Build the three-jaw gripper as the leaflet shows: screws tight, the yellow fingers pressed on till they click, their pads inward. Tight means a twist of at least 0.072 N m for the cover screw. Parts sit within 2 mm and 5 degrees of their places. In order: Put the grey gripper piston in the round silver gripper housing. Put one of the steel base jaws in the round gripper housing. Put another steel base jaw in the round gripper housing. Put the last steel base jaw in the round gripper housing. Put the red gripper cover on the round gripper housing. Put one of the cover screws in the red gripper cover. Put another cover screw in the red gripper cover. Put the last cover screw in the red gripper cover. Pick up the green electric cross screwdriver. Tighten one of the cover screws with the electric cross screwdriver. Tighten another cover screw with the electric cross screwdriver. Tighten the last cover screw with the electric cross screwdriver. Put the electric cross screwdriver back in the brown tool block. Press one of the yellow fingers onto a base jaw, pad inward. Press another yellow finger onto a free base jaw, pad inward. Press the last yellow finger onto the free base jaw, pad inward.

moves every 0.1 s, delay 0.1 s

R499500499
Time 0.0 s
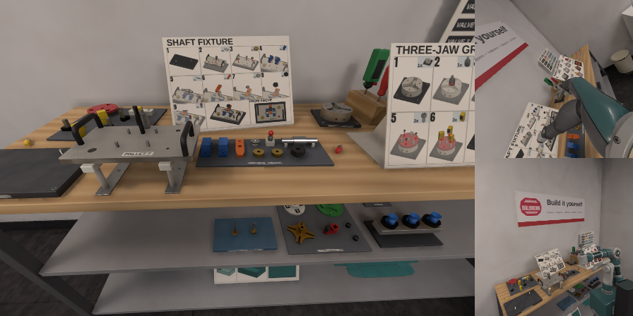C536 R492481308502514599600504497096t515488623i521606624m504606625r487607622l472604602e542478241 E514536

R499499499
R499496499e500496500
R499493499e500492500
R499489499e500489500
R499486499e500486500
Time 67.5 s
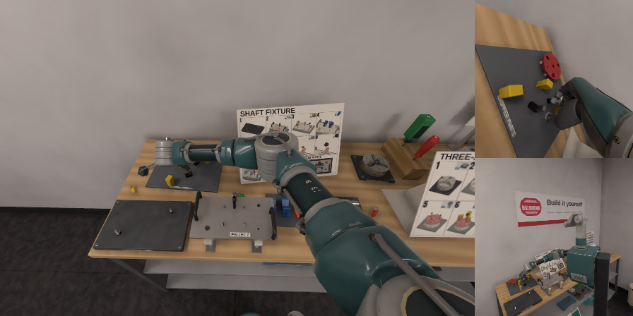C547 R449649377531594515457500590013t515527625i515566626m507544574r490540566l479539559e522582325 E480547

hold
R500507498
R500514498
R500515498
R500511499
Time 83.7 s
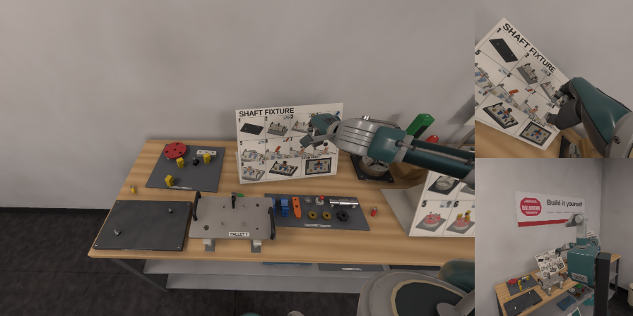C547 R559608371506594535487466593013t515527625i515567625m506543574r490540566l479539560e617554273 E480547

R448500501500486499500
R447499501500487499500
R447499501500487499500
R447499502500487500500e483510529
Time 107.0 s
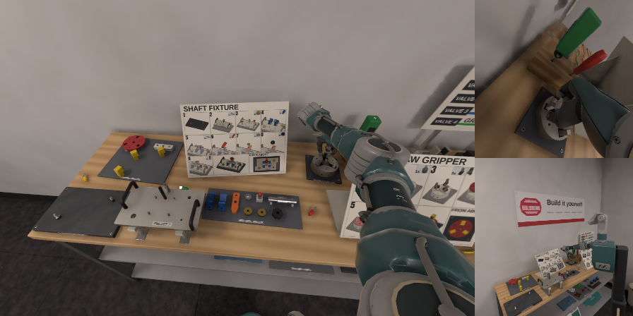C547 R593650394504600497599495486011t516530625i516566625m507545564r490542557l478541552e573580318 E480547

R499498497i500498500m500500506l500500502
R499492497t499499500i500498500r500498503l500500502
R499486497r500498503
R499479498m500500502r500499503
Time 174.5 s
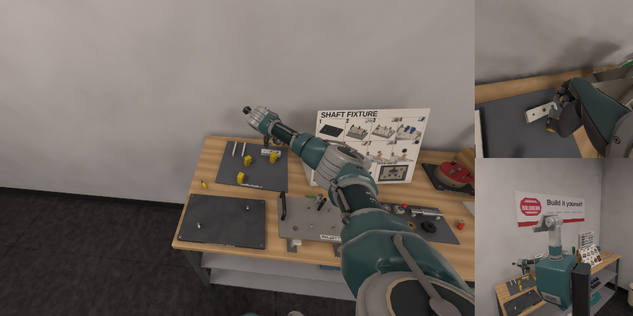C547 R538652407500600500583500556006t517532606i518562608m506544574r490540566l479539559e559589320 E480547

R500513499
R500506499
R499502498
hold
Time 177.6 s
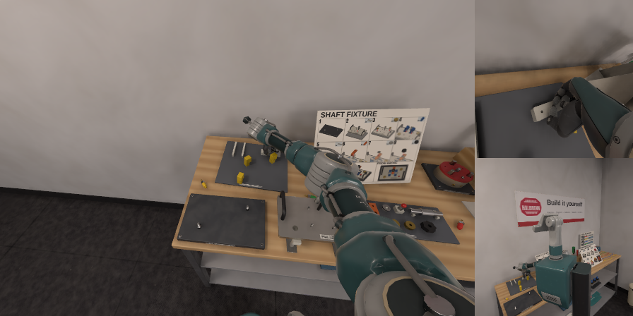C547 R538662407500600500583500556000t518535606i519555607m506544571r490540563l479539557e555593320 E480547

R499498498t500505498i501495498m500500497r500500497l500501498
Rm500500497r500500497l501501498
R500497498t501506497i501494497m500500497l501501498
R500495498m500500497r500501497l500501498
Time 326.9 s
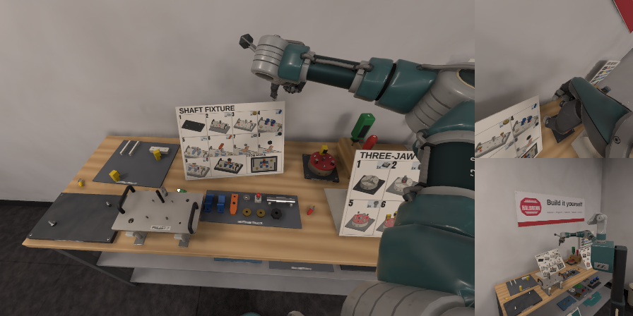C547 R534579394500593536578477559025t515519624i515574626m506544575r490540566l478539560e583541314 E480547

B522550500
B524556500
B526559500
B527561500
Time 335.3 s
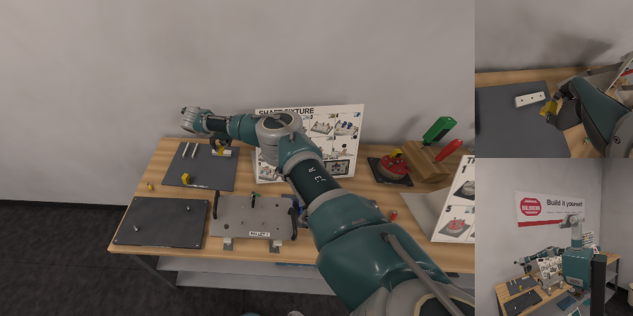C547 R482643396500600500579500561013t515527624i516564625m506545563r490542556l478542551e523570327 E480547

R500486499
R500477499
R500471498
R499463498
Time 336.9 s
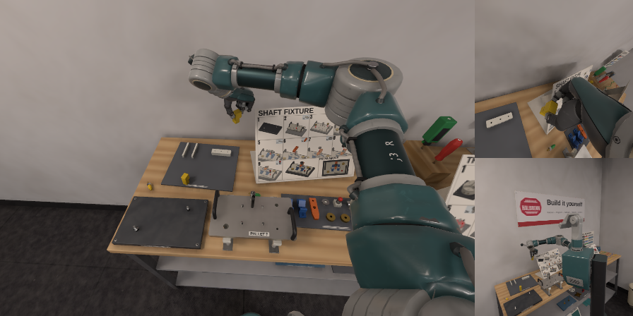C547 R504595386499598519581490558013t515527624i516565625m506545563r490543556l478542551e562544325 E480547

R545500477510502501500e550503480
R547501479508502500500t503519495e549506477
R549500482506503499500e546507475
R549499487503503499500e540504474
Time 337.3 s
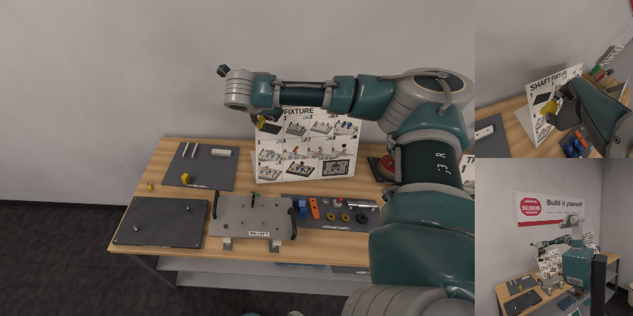C547 R524595378498595532583483554012t516527624i516565625m506545563r490543556l478542551e583546316 E480547

R549499491501503498500
R549499493500503497500
R550499493500503496500
R550499493499503496500
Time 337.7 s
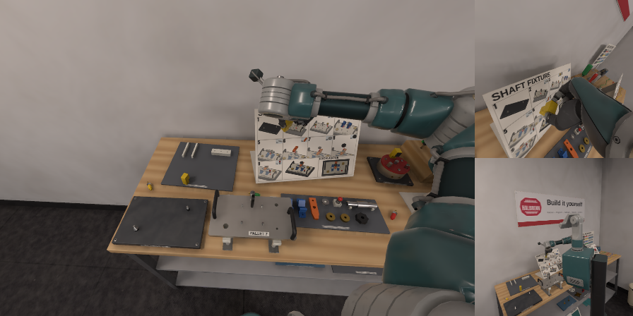C547 R543595375501594534584481550012t516527624i516565625m506545563r490543556l478542551e594548307 E480547

R550499493499503497500
R550499494500503497500
R550499494500503497500
R550499493500503497500
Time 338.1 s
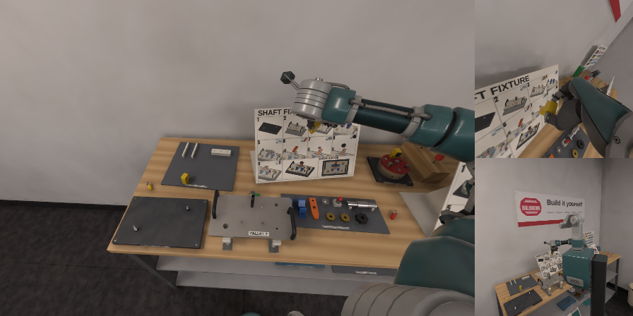C547 R567595373508594533586477546012t516527624i516565625m506545563r490543556l478542551e608553291 E480547

R549499493500503497500
R549499493499503497500
R550499494499502497500
R550499494500502497500
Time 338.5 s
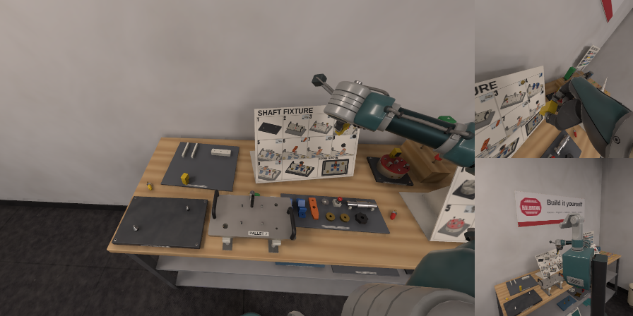C547 R586595371512594531586474543012t516527624i516565625m506545563r490543556l478542551e613555281 E480547

R550499494500503497500
R550498496498503498500
R550498501496503500500e504506486
R550499506494503502500e500504495
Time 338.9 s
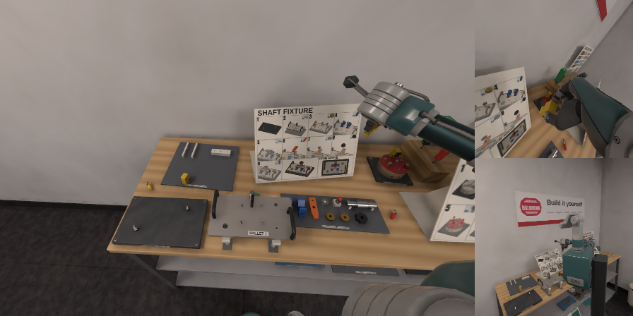C547 R610595369517595528587473541012t516527624i516565625m506545563r490543556l478542551e617559270 E480547

R550498510492502504500e498501504
R549497511491502505500
R549498512491502505500
R549499512490502505500
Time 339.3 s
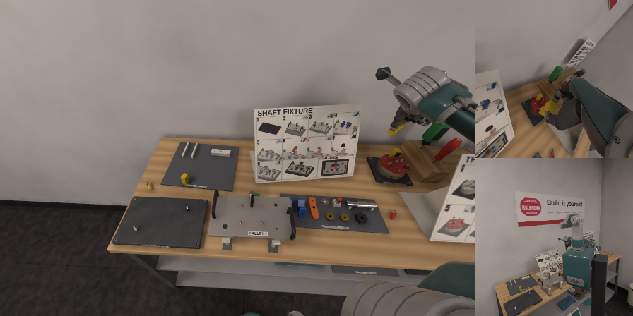C547 R629595373512598517590482541012t516527624i516565625m506545563r490543556l478542551e617559271 E480547

R549499512490502505500
R543507511492502504500
R534522508494502503500
R522536505496502501500t501519494
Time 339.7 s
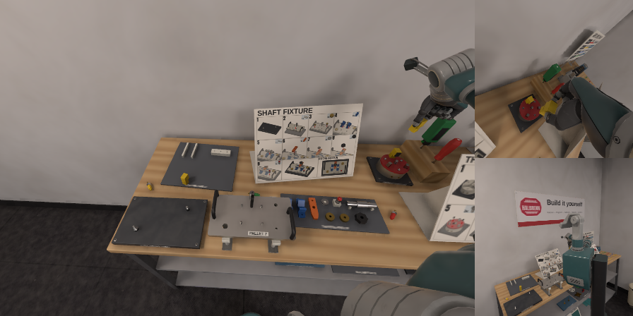C547 R650596378504600503592495540012t517527624i516565625m506545563r490543556l478542551e612554282 E480547

R509545501498501500500
R500549499
R498550498
R498545498e493506513
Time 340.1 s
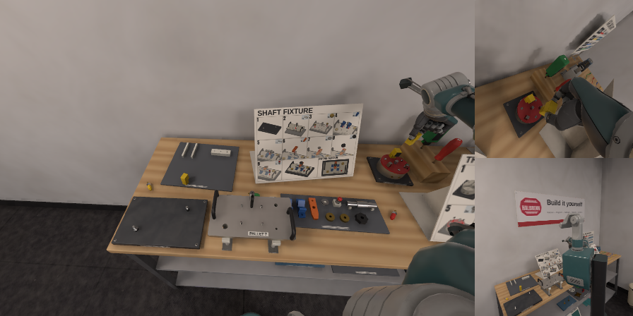C547 R656614379503600498592498538012t516527624i516565625m506545563r490543556l478542551e609556289 E480547

R499537498
R498526499
R498520497
R498514497
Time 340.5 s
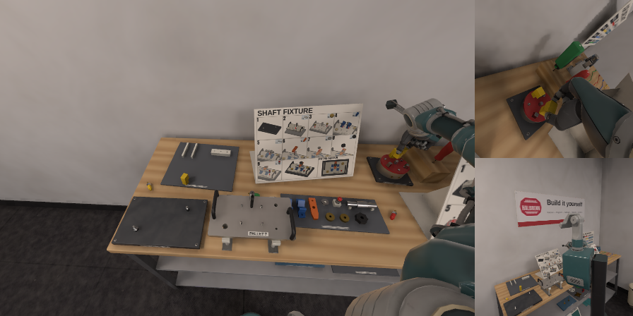C547 R656631379503600498592498538012t516527624i516565625m506545563r490543556l478542551e606558293 E480547

R499510497
R498506498
hold
hold
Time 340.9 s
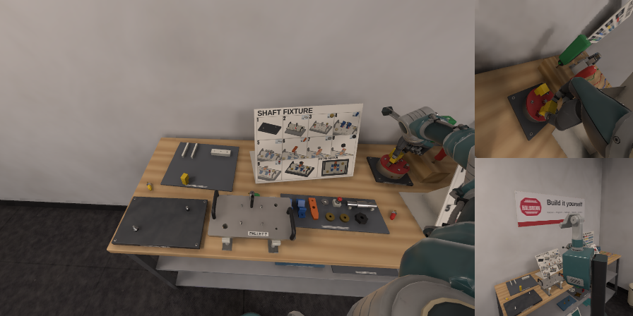C547 R656637379503600498592498538012t516527624i516565625m506545563r490543556l478542551e605560294 E480547

hold
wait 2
R498498497t500519494
R497498497
hold
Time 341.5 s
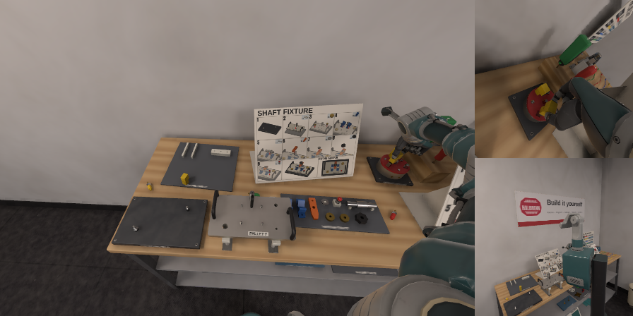C547 R656637379503600498592498538012t516527624i516565625m506545563r490543556l478542551e605560294 E480547

R498498497
hold
hold
R498500498500501501500
R498501497500502501500
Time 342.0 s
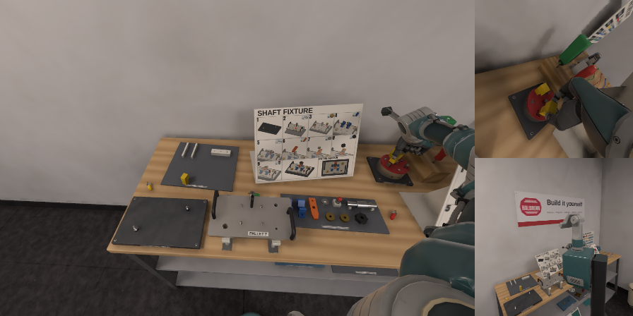C547 R656637379503600498592498538012t515527624i516565625m506545563r490543556l478542551e605560294 E480547

R498501497500502501500
R499500497500502501500
hold
hold
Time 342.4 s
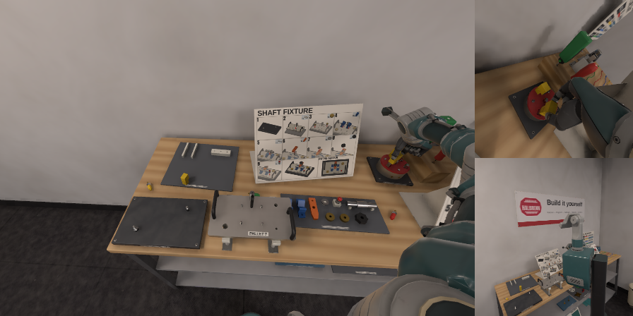C547 R656638379501600498593500536012t515527624i516565625m506545563r490543556l478542551e604561295 E480547

hold
R498500497
R498502497
R498503498
R499501498
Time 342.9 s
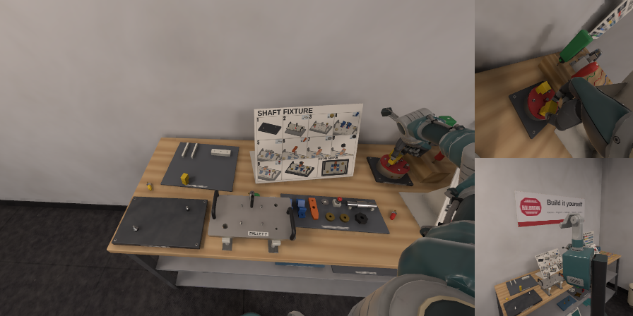C547 R655639379501600498593500535012t515527624i516565625m506545563r490543556l478542551e604561296 E480547

R499501498
hold
R498501497
hold
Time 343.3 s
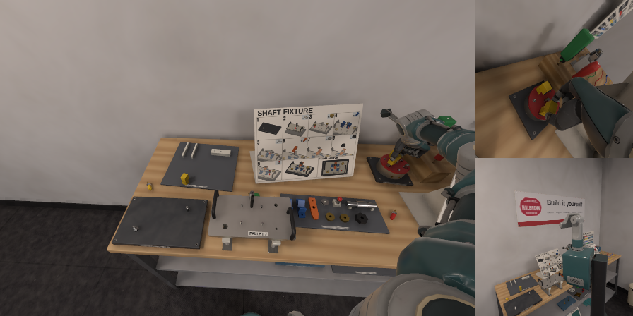C547 R656640379501600498593500536012t515527624i516565625m506545563r490543556l478542551e603562296 E480547

R498500497
hold
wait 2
R498500498
R498502498
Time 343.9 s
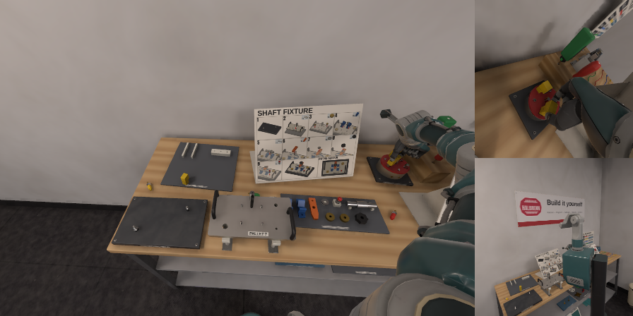C547 R656640379501600498593500536012t515527624i516565625m506545563r490543556l478542551e603562296 E480547

R498503498
R499503497
R499503497
R498503497t502518495
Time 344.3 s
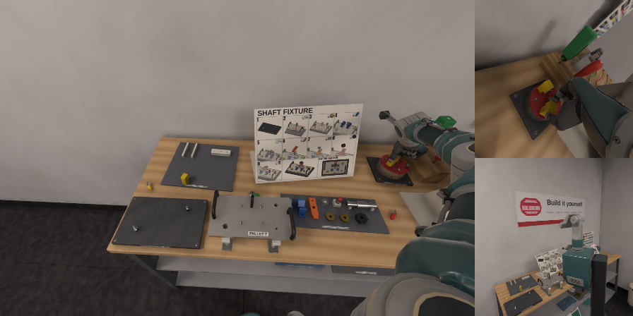C547 R656642379501600498593500536012t515527624i516565625m506545563r490543556l478542551e603563297 E480547

R498502497
R498501497
R498502497
R498503498
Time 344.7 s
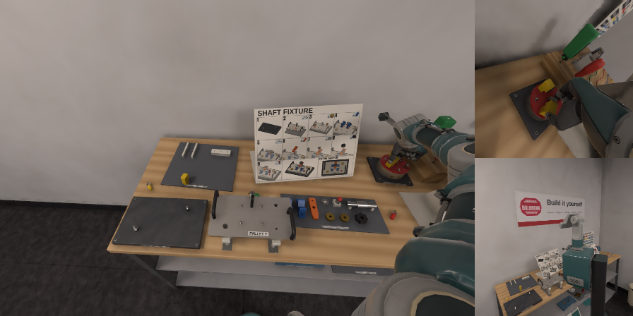C547 R656643379501600498593500535012t515527624i516565625m506545563r490543556l478542551e602563298 E480547

R498503498
hold
R498503498
hold
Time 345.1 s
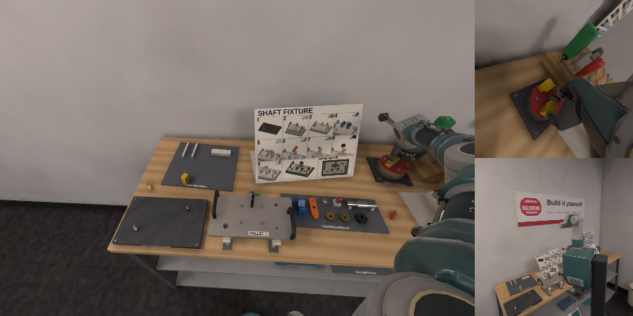C547 R656644379501600498594500535012t515527624i516565625m506545563r490543556l478542551e602564299 E480547

hold
R498502497
R498500497
R498499498
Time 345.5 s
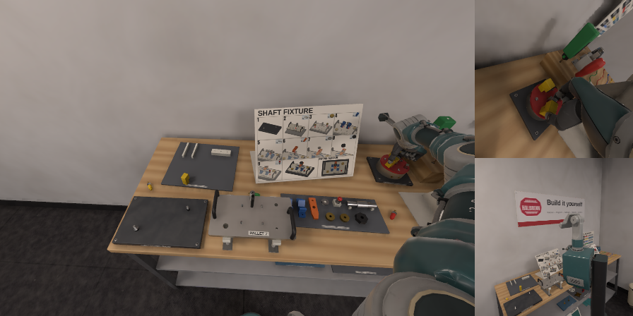C547 R656644379501600498594500535012t515527624i516565625m506545563r490543556l478542551e602564299 E480547

R498498498
R498497497
R498496497
hold
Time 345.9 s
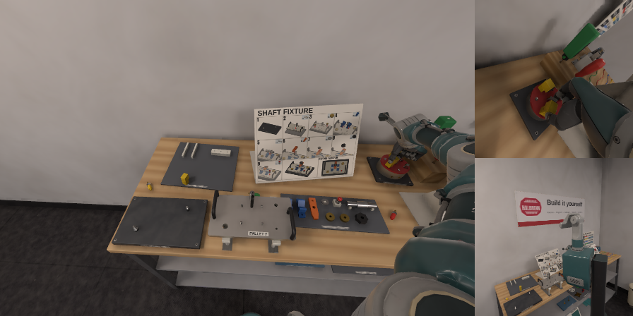C547 R656643379501600498593500536012t515527624i516565625m506545563r490543556l478542551e602564298 E480547

hold
hold
R498498497t502514496i502486496
Rt501505499i501495499
Rt500499500i500501500
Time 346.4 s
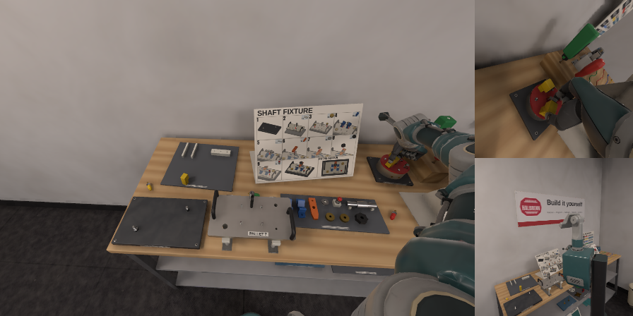C547 R656643379501600498593500535013t516527624i516565625m506545563r490543556l478542551e602563297 E480547

Ri500501500
Rt500498500i500502500
Rt500498500i500502500
Rt500495500i500505500m500500502r500499501l500499501
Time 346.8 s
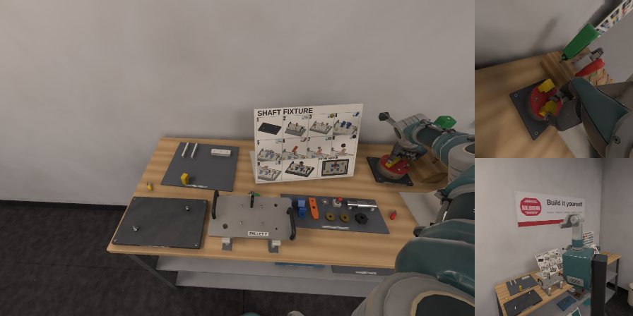C547 R656643379501600498593500536016t516525624i516568625m506545563r490543556l478542551e602563297 E480547

Rm500499506r500499502l500500503
Rm500498507r500498506l500499503
Rt499499500m500499507r500499504l501498506
R498497497i499501500m500500506r500499507
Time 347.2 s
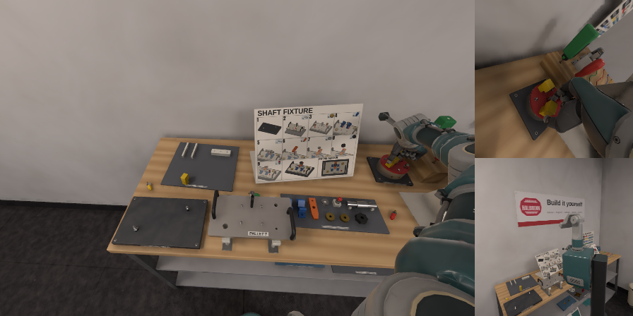C547 R656643379501600498593500536022t515521624i516572626m506543570r490541560l478540555e602563297 E480547

R498492497r500499505l500500503
R498485497r500499504l500500502
R498479497l500500502
R498475497m500500501r500500501l500500501
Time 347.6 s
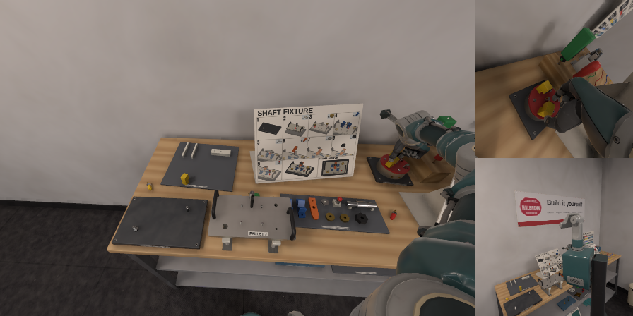C547 R656638379501600498593500535023t515521624i515573626m506543574r490540565l478539559e604561295 E480547

R498476498l501500501
R498481498
R498489498
hold
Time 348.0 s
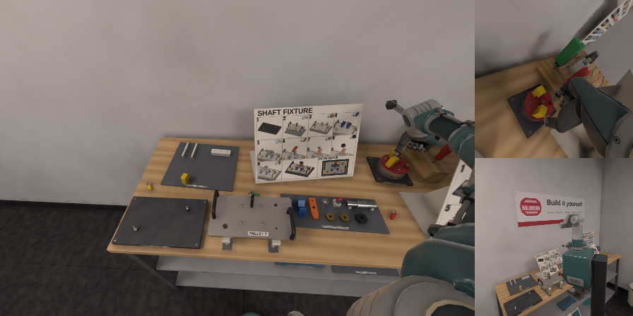C547 R656631379501600498594500535023t515521624i515573626m506543574r490540566l479539559e606559293 E480547

R499498497
hold
R498498497501500500500i500499500
R491494496502500499500t501505499i501494499m500500499r500500499
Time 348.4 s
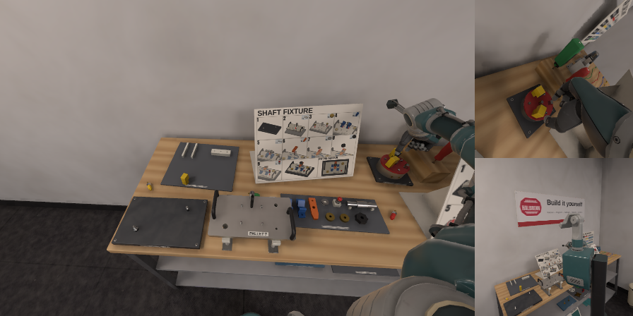C547 R656630379501600498593500535023t515521624i515573626m506543574r490540566l479539560e606559293 E480547

R484489494504500497500t500502500i500498500m500501500r499500500
R478485492505501496500t501505499i501494499m500500499r500500499
R473482490506501496500t500499500i500501500m500500501r500500501
R465477489508501495500
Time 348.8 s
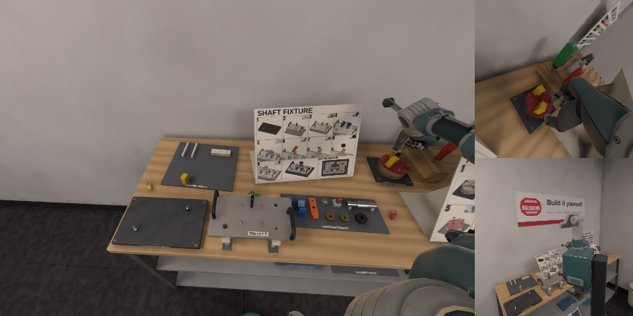C547 R647625377506600506594492534016t515525624i516569625m506543573r490540566l479539560e612557283 E480547

R460473487510500494500
R457471487510500494500t500499501
R458471487509500495500
R460474488509499495500
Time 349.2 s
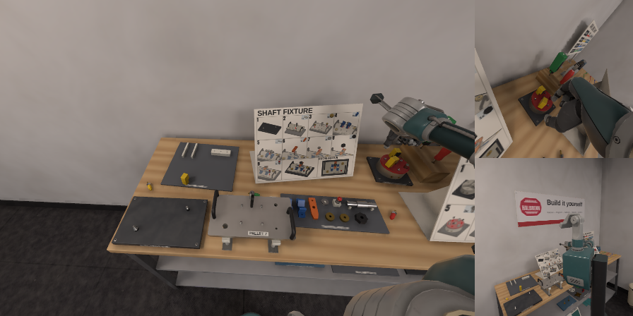C547 R633614373514597519593480532019t515522624i516571625m506543574r490540566l479539560e616557275 E480547

R464477489508499496500e502503489
R472482491506499497500e501503494
R479486493504499498500e500502497
R488493496e500501499
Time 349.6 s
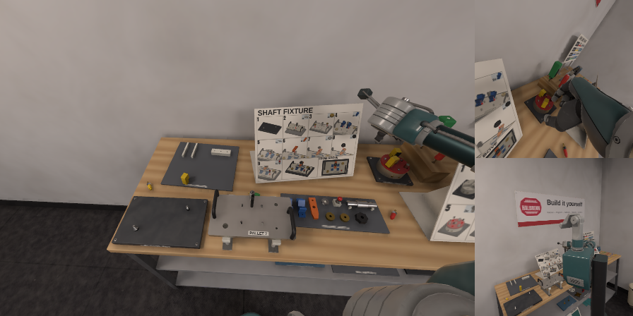C547 R619604370520593530591471531019t515522625i516571625m506543574r490540567l479539560e618558269 E480547

hold
R499499499500500500500
hold
hold
B501503500
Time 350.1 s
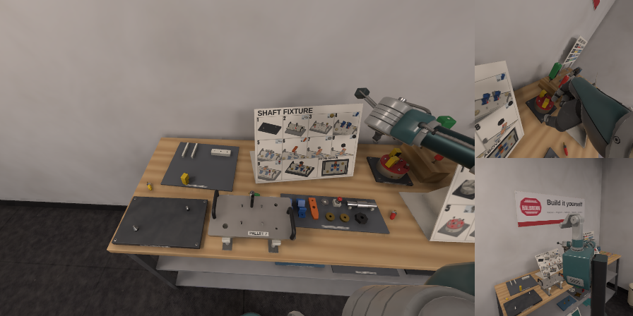C547 R618604369520593530590471531019t515523625i516571625m506543574r490540567l479539560e617558269 E480547

B504510500
B508518500
B511526500
B514533501
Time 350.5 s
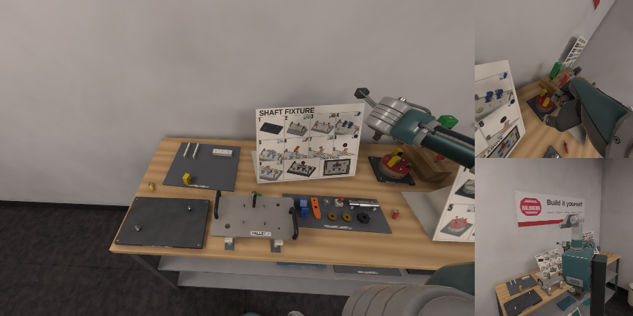C547 R617604369520593530591471531019t515523625i516571625m506543574r490540567l479539560e616558270 E480547

B517540500
B520545500
B522551500
B524555500
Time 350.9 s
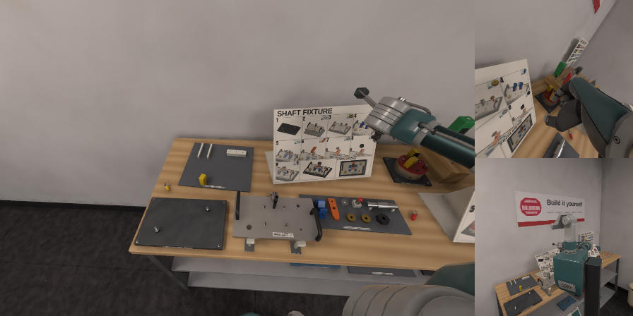C547 R617604369520593530590471531019t515523625i516571625m506543574r490540567l479539560e617558270 E480547

B525559500
B526562500
B527565501
B529567500
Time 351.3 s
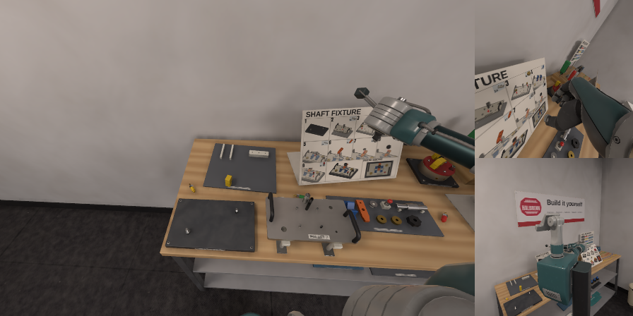C547 R618604369520593530590471531019t515523625i516571625m506543574r490540567l479539560e617558269 E480547

B529567500
B529567500
B528566500
B527564500
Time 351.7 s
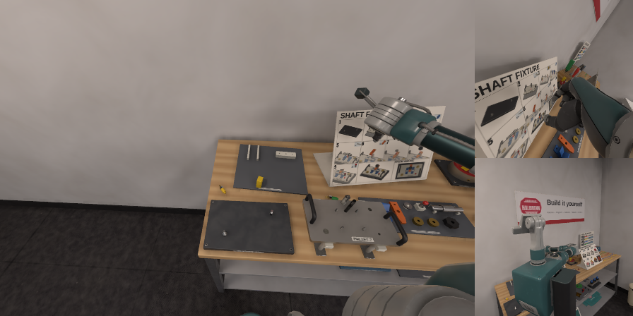C547 R618604369520593530590471531019t515523625i516571625m506543574r490540567l479539560e618558269 E480547

B526561500
B525557500
B523553500
B521548500
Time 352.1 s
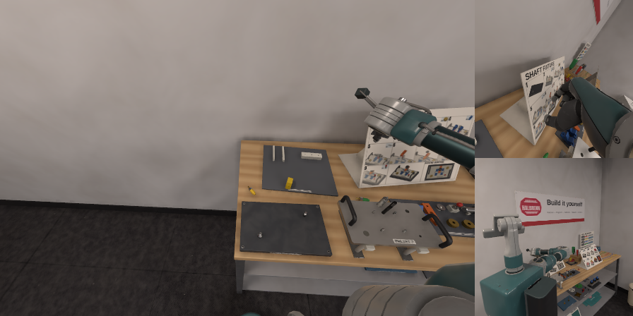C547 R618604369520593530590471531019t515523625i516571625m506543574r490540567l479539560e618558269 E480547

B518543500
B516537500
B513530500
B510523500
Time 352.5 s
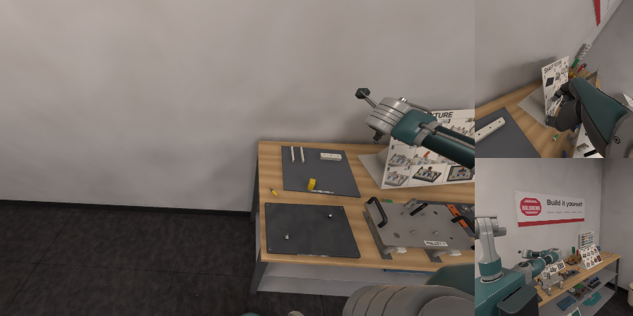C547 R619604369520593530590471531019t515523625i516571625m506543574r490540567l479539560e618558269 E480547

B506515500
B503508500
hold
hold
